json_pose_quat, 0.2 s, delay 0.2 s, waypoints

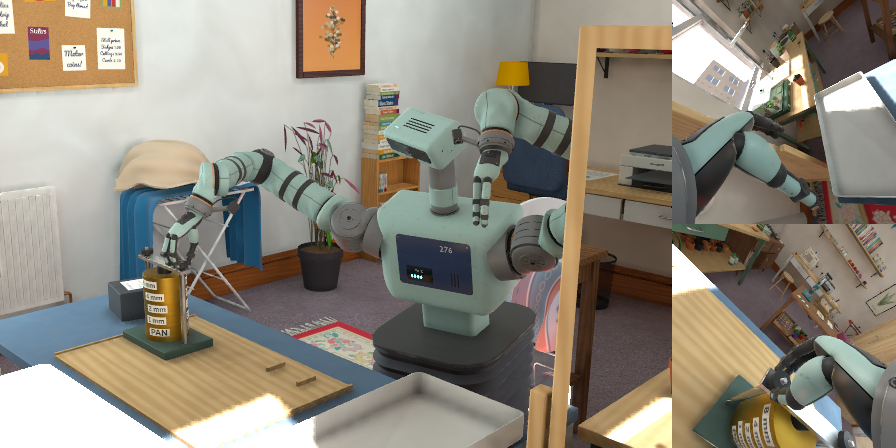R 490 -446 1041, 0 0 -100, 96 -28 0, 20, tips 7 23 104, 18 53 104, 3 58 105. L 450 238 1233, 0 0 -100, -96 -27 0, 81, tips 13 10 103, 18 -89 104, 3 -90 105. Base. Camera 1779 762 1557, -82 -51 -24, -53 85 1
{"right": {"position": [0.490, -0.446, 1.041], "rotation": [0.001, -0.800, -0.600, -0.002], "gripper": 0.020, "thumb": [0.007, 0.023, 0.104], "index": [0.018, 0.053, 0.104], "middle": [0.003, 0.058, 0.105]}, "left": {"position": [0.450, 0.238, 1.233], "rotation": [0.000, 0.798, -0.602, -0.002], "gripper": 0.081, "thumb": [0.013, 0.010, 0.103], "index": [0.018, -0.089, 0.104], "middle": [0.003, -0.090, 0.105]}, "base": [0.000, 0.000, 0.000]}

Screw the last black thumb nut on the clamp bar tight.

{"right": {"position": [0.489, -0.449, 1.041], "rotation": [0.002, -0.744, -0.668, 0.002], "gripper": 0.023, "thumb": [0.005, 0.021, 0.104], "index": [0.018, 0.054, 0.104], "middle": [0.003, 0.060, 0.105]}, "left": {"position": [0.449, 0.237, 1.233], "rotation": [0.001, 0.797, -0.604, -0.002]}}
